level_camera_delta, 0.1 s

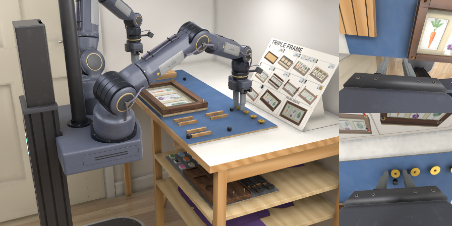R 276 625 1655, 0 100 0, 38 0 -92, 39. L -178 532 1985, 0 100 0, 39 0 -92, 39. Camera 653, -1 37 93, 100 3 0

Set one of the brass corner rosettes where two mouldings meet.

R500500500500500500461 L500500500500500500500
